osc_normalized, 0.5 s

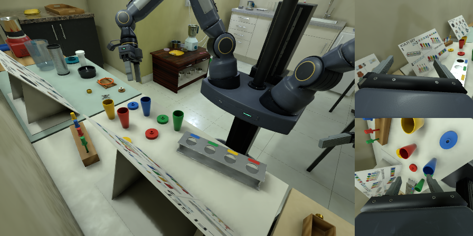R 465 -344 990, 28 49 -83, -76 -42 -50, 68. L 436 340 1078, 82 -57 -7, -56 -75 -35, 110. Base. Camera 830 218 1329, -58 -50 -64, -68 73 5

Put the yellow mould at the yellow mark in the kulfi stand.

[0.174, -0.105, -0.113, -0.426, -0.116, 0.339, -0.23, 0.000, 0.000, 0.000, 0.000, 0.000, 0.000, -1.00, 0.000, 0.000, 0.000]
